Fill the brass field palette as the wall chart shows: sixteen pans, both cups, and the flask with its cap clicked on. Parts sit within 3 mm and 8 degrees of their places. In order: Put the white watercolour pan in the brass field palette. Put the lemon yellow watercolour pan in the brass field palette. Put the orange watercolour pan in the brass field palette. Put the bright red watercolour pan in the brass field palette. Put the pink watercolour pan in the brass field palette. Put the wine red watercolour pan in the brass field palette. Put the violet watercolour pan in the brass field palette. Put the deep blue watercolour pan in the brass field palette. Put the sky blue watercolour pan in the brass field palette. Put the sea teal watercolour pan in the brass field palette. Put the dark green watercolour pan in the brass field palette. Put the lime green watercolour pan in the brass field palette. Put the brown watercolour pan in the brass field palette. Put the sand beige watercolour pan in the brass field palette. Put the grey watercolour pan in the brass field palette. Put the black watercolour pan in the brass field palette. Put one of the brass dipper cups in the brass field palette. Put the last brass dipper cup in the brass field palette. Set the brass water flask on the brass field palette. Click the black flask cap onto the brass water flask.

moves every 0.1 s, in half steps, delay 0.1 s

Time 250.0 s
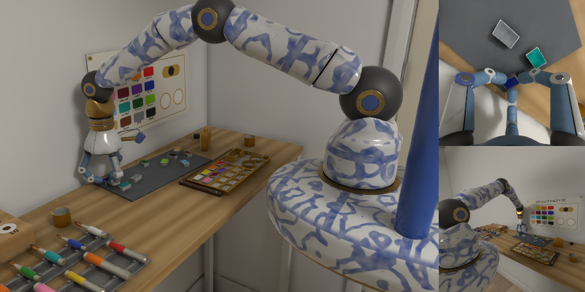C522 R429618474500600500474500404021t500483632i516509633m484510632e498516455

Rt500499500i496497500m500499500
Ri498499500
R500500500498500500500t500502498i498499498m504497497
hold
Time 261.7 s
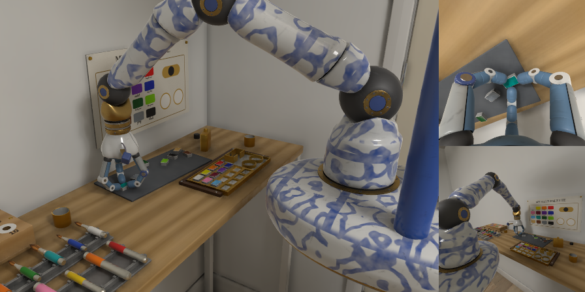C522 R441618467501600500401500511020t500482633i516509633m484509633e500506441

Rt500499499i496497500m500499499
Rt500502498i498499498m503498498
Rt500503498i499499498m504498498
R500498500
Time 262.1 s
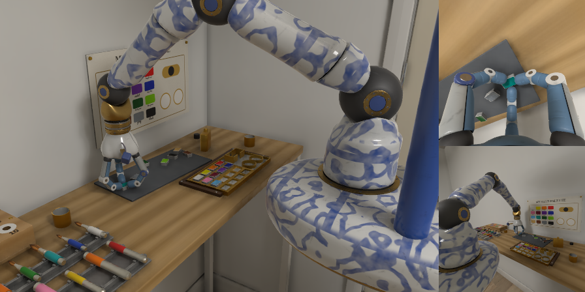C522 R441618467501600500401500511017t500482633i512507633m484509633e500506441

R500486500m503497498
R504474501
R526474504
R551478510500498500500i499500500
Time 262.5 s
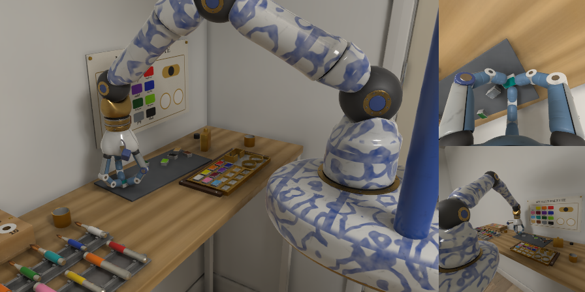C522 R441615467500600500401500511017t500482633i513507631m485510633e501504440

R582484519500496500500e540446502
R606488523500494500500
R616490523
R618494525500496498500
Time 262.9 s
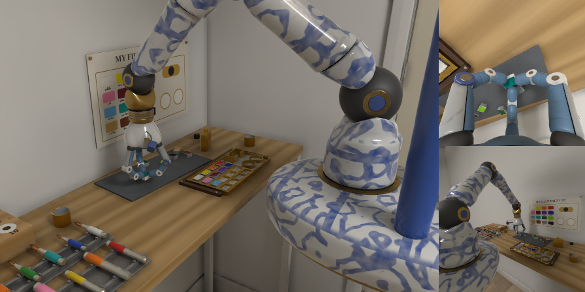C522 R458612471500600501400499509017t500482633i512507632m485510633e509493441

R618496525498494498500
R618498525498494498500
R614502524500494498500
R608504523
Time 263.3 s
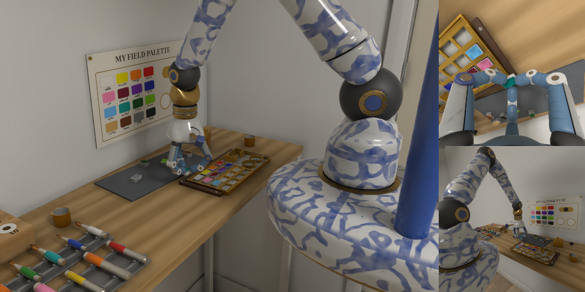C522 R483611476499600500400499505017t500482633i512507632m485510633e521482446

R588508518500496498500
R565510514
R531508507
R510502502
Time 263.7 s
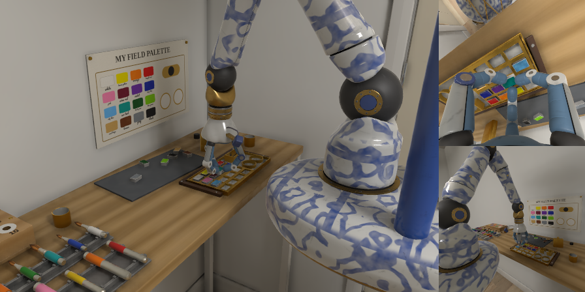C522 R502612480499600500400499502017t500482633i512507632m485510633e530478452

Rm503496497
R500500500
R500504502
R500516500
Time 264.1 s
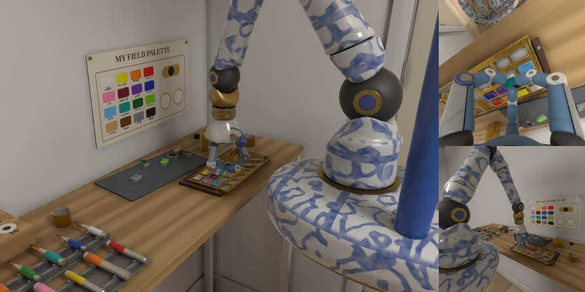C522 R504613480500600500400500502017t500482633i512507632m485510633e530478452

R500526500498502498500m502497498
R500522500t500501500m501499500
R500512500t500499500i501500500m499500500
R500504500t500498500i502501500m499501500
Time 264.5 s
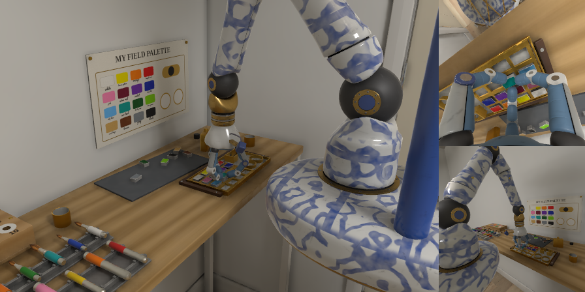C522 R504617480501600499400501503017t500482633i512507632m485510633e527481454

Rt500497500m498501500
Rt500498500i504502500
R500498500i504502501m498500500
R500490500t500499500i504502501m498500500
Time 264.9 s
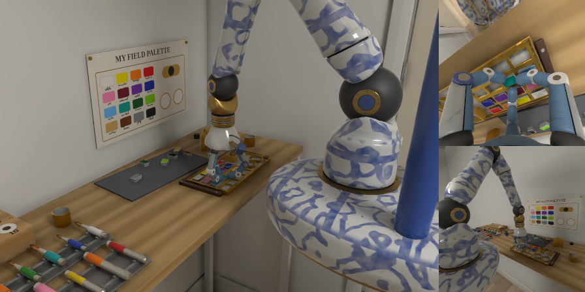C522 R504617480501600500400501503022t500480633i514508632m483510633e526481455

R498482502500498500500
R483478507500488500500
R461480516500474500500i501501500
R437486524500458500500
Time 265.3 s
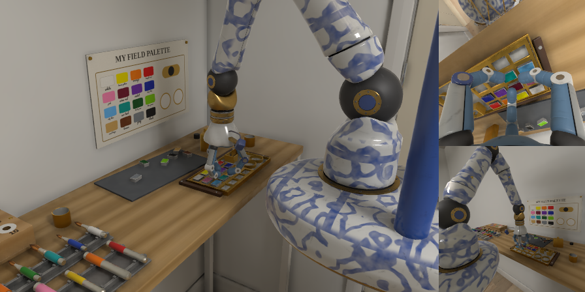C522 R502614480501600500400501499026t500479633i518510633m482510633e528480453

R420488532500448500500e476522512
R413490535500444502500e471528518
R413494535500442502500
R415496535500442502500
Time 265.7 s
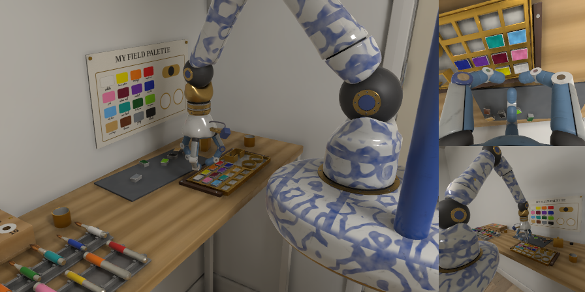C522 R486611487501600499407501464027t500479633i519511633m482510633e523484456

R413498535500442500500
R413498535502442500500
R413500535502442502500
R416502533500444502500
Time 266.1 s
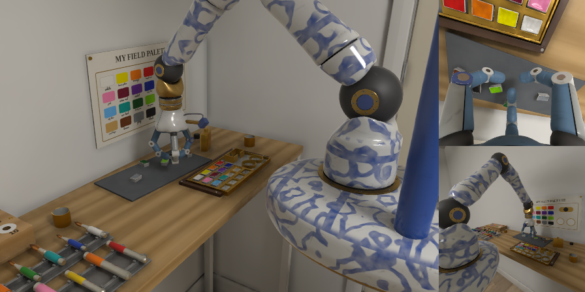C522 R467611494502600500431501427027t500479633i519511633m482510633e516493462

R420506532500448502500
R437510526500458502500
R454510519502468502500
R476506510502484502500
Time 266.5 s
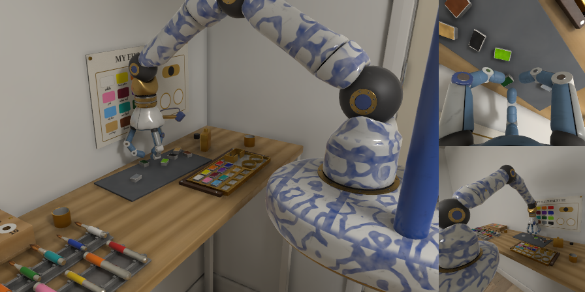C522 R451612501502600499464500407027t500479633i519511633m482511633e510506469

R491502503
R500498500500500502500
hold
R500500500
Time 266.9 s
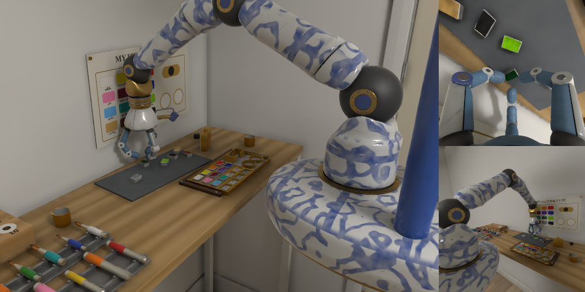C522 R448613502501600500471500404027t500479633i519511633m482510633e509508470

R500502500
R500512500
R500522500
R500522500
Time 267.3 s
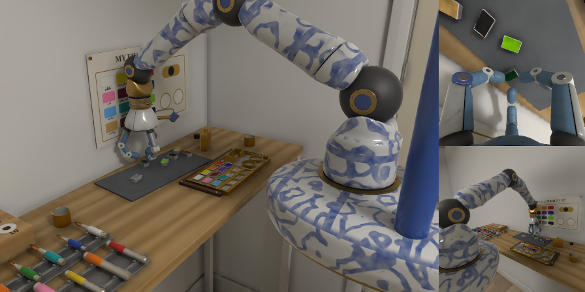C522 R448614502501600500471500404027t500479633i519511633m482510633e509509470

R500518500
R500510500
R500504500t500503500i498499500m503498500
Rt500506500i496497500m505497500
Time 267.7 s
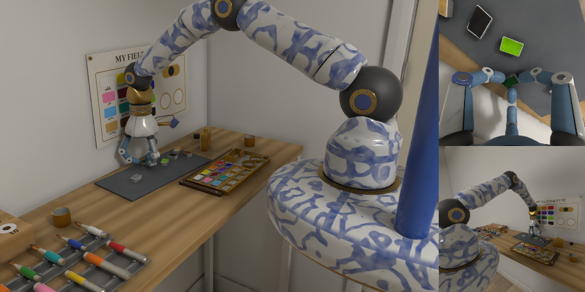C522 R448618503501600500471500404027t500479633i519511633m482510633e508511471

hold
Rt500505500i496497500m505497500
Rt500499499i495498500m500499499
Ri498499500
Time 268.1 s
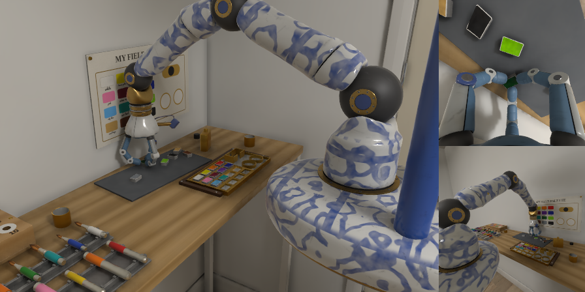C522 R448618503501600500471500404019t500483634i515508633m485510634e508511471

Rt500503497i497499498m505496496
Rm505497497
R500498500
R500486500
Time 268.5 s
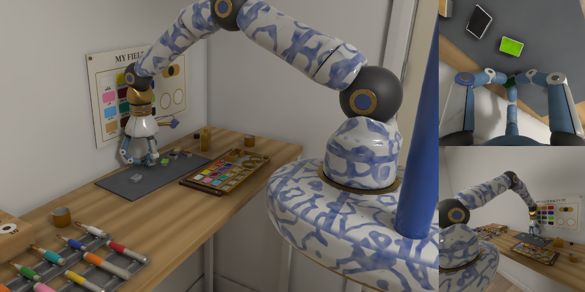C522 R448618502501600500471500404018t500482633i513507632m485509633e508511471

R504474501500502502500
R521474495500512502500
R544480489500526500500
R568484482500540498500
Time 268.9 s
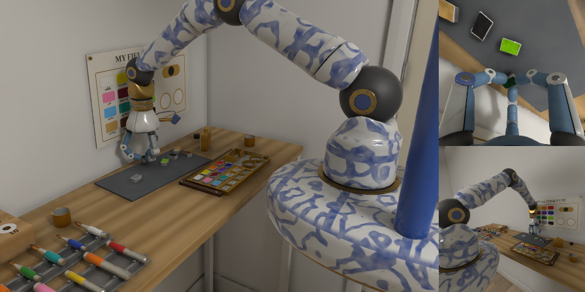C522 R449614502500600500467500406017t500482633i513507632m485510633e510507470

R584486479500552498500e531438469
R593490478500556500500
R595494477500558500500
R595496477498558498500
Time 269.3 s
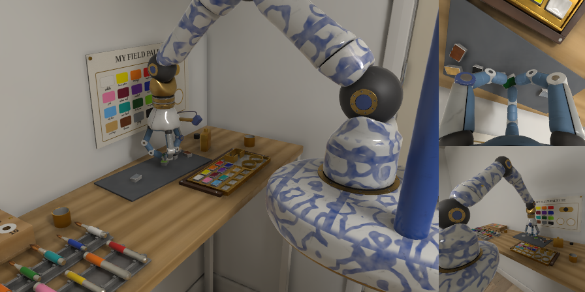C522 R466611498499600501436500423017t500482633i513507632m485510633e517494465

R593498476498558498500
R593498478498558498500
R595500479498556498500
R593502478498556498500
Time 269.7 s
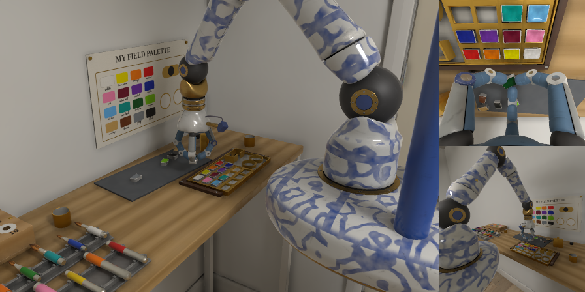C522 R486611493500600500409500458017t500482633i513507632m485510633e525484460

R586504479500552498500
R570508483500542498500i499500500m504495497
R551510488500530498500
R527506494498516498500
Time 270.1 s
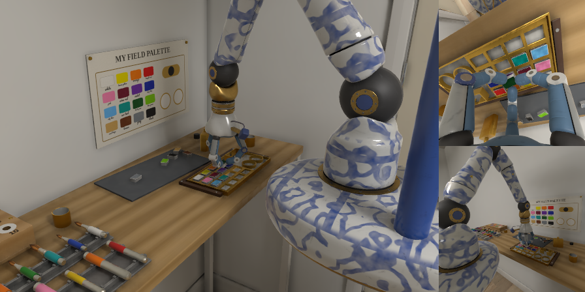C522 R505612488500600500400500494017t500482633i513507632m485510633e531479457

R509502497498506500500
hold
hold
R500514500500504498500
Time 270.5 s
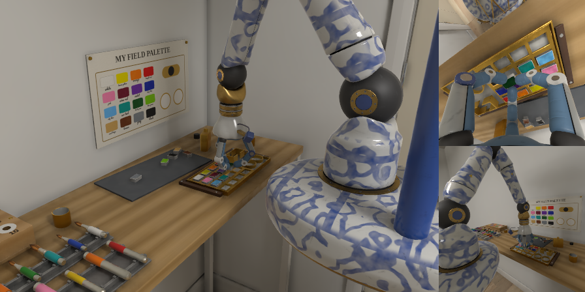C522 R508613487500600500400500502017t500482633i513508632m485510633e532479457

R500528500500508500500t500502499m503496498
R500524500t500501500m501499499
R502512500t500499500i501500500m499500500
R500504500t500498500i502501500m499501500
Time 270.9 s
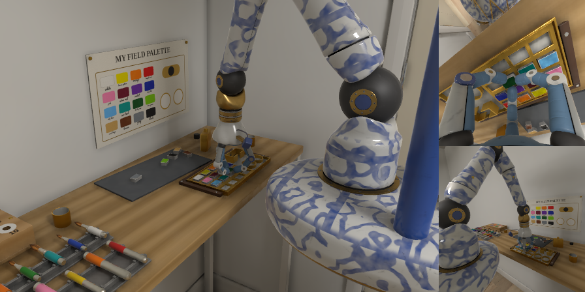C522 R508617487501600500400501506017t500482633i513508632m485510633e529481459

Rt500497500m498501500
R500500500t500498500i504502500
R500498500m498501500
R500490500t500499499i504502500m498501499
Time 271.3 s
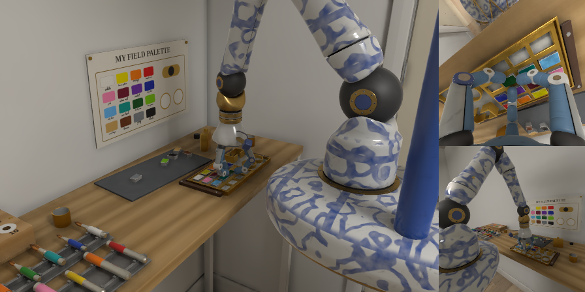C522 R508617488500600500400501506022t500480633i515508632m484510633e529481460

R498482502
R478478509500494500500t500499500
R453478517500486500500m499500500
R423482528500478500500e469516493
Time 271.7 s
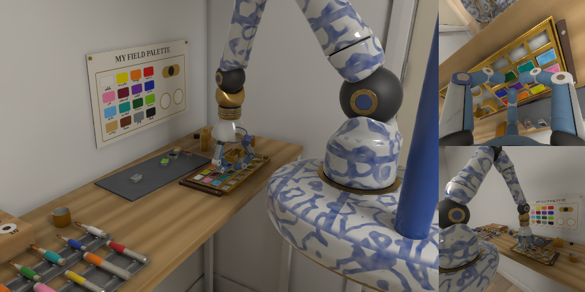C522 R506614488500600500400500504026t500479632i518510632m482511632e530480458

R401486537500472500500e457530501
R390492539500468500500
R390496541502468500500
R392500539502468502500
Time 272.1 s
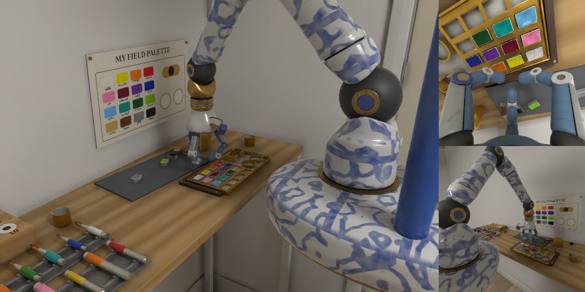C522 R487611496501600499401501484027t500478633i518510632m481511632e522486459

R399504536500470502500
R418508531500476502500
R442510523502482502500
R470508511
